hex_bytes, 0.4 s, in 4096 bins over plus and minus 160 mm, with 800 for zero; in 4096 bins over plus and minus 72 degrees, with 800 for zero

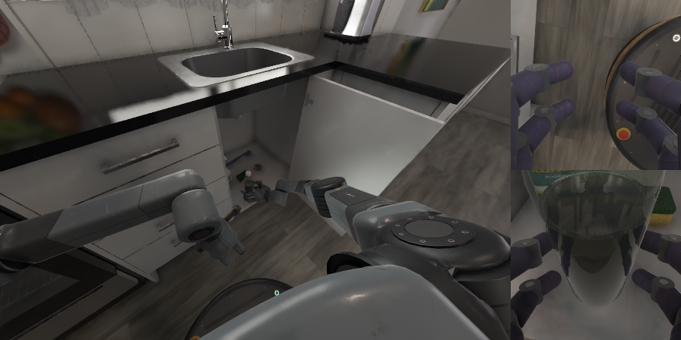R -41 918 689, -64 50 58, 67 0 74, 79, tips 22 -49 176, 22 49 176, -22 49 175, -22 -49 176. L -98 561 204, 5 99 16, 73 7 -68, 44, tips 22 32 176, 22 -32 176, -22 -31 176, -22 32 176. Camera 1106, 0 72 69, 100 0 0

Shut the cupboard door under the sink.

7C57FD7128008008007B58008008008008008008008008008008008007FF7FF800800800800B4F800800800800800800800800800800800800
